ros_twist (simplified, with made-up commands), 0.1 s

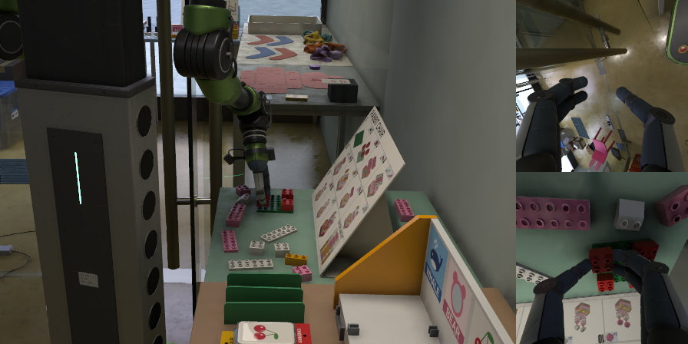R 217 -281 799, 7 -14 -99, 97 24 4, 25, tips 0 -21 144, 12 20 146, -12 21 146. L 335 167 967, 52 -11 -85, -83 17 -53, 41, tips 0 29 145, 12 -28 147, -12 -28 147. Base. Camera -1147 -645 1436, 89 25 -37, 27 -96 2

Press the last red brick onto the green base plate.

right_twist: {linear: {x: -0.001, y: -0.009, z: -0.001}, angular: {x: 0.00, y: 0.00, z: 0.00}}
right_gripper: {position: 0.010}
right_thumb: {thumb_x: 0.000, thumb_y: 0.000, thumb_z: 0.000}
right_index: {index_x: 0.000, index_y: 0.000, index_z: 0.000}
right_middle: {middle_x: 0.000, middle_y: 0.000, middle_z: 0.000}
left_twist: {linear: {x: 0.000, y: 0.000, z: 0.000}, angular: {x: 0.00, y: 0.00, z: 0.00}}
left_gripper: {position: 0.041}
left_thumb: {thumb_x: 0.000, thumb_y: 0.000, thumb_z: 0.000}
left_index: {index_x: 0.000, index_y: 0.000, index_z: 0.000}
left_middle: {middle_x: 0.000, middle_y: 0.000, middle_z: 0.000}
cmd_vel: {linear: {x: 0.000, y: 0.000}, angular: {z: 0.00}}
